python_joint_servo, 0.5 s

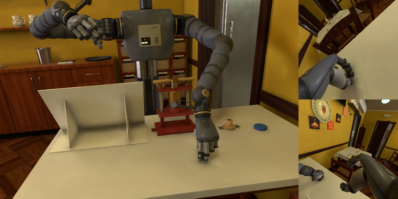R joints 109 81 -97 117 -83 36 -147, 526 -248 435, 21 54 -81, 93 15 34, 59, tips 15 10 124, 24 84 125, 6 84 125, -10 40 66, -22 39 60. L joints 72 15 -113 60 48 -34 67, 662 69 15, 0 -1 -100, -98 19 0, 22, tips 15 -27 125, 24 -64 126, 6 -64 126, -10 -41 66, -21 -39 59. Torso joints 739. Camera 1268 -207 465, -93 15 -33, 17 98 -6
right.servo_j([1.900, 1.418, -1.689, 2.049, -1.447, 0.625, -2.566])
right.gripper.move(0.059)
right.move_thumb(0.015, 0.010, 0.124)
right.move_index(0.024, 0.084, 0.125)
right.move_middle(0.006, 0.084, 0.125)
right.move_ring(-0.010, 0.040, 0.066)
right.move_little(-0.022, 0.039, 0.060)
left.servo_j([1.263, 0.259, -1.964, 1.044, 0.830, -0.600, 1.168])
left.gripper.move(0.022)
left.move_thumb(0.015, -0.027, 0.125)
left.move_index(0.024, -0.064, 0.126)
left.move_middle(0.006, -0.064, 0.126)
left.move_ring(-0.010, -0.041, 0.066)
left.move_little(-0.021, -0.039, 0.059)
torso.move(0.739)

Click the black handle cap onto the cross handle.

right.servo_j([1.902, 1.418, -1.688, 2.050, -1.446, 0.628, -2.565])
right.move_thumb(0.015, 0.009, 0.124)
right.move_ring(-0.010, 0.041, 0.066)
right.move_little(-0.021, 0.039, 0.059)
left.servo_j([1.302, 0.286, -1.964, 1.117, 0.832, -0.639, 1.189])
left.gripper.move(0.003)
left.move_thumb(0.017, -0.051, 0.117)
left.move_index(0.023, -0.054, 0.122)
left.move_middle(0.005, -0.053, 0.121)
left.move_ring(-0.010, -0.041, 0.063)
left.move_little(-0.021, -0.039, 0.057)
torso.move(0.738)
